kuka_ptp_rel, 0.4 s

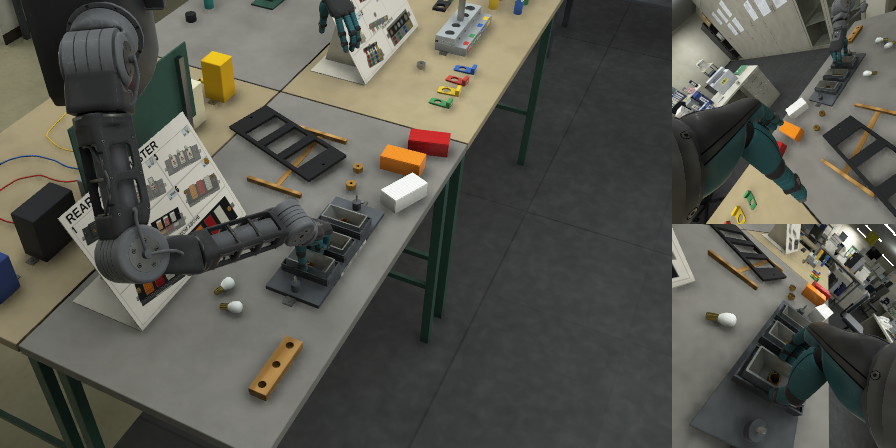R joints 4 41 -43 99 -128 41 148, 384 -148 48, 0 0 -100, 49 87 0, 43, tips 15 15 124, 24 73 125, 7 73 125, -10 43 55. L joints 1 57 3 102 86 -76 -50, 465 399 297, 0 0 -100, -53 85 0, 96, tips 15 12 123, 21 -106 124, 4 -106 125, -13 -107 122. Torso joints 547. Base. Camera 381 -1402 1280, 3 74 -67, 100 -5 0

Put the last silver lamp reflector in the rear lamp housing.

R: PTP_REL {A1 -0.18, A2 1.22, A3 1.05, A4 3.28, A5 -0.37, A6 2.24, A7 2.04}
R: GRIP(62.7)
R: SET_thumb({thumb_x -0.4, thumb_y -14.4, thumb_z 0.7})
R: SET_index({index_x 0.5, index_y 14.8, index_z 0.6})
R: SET_middle({middle_x 0.1, middle_y 14.8, middle_z 0.8})
R: SET_ring({ring_x 0.0, ring_y -1.0, ring_z 4.1})
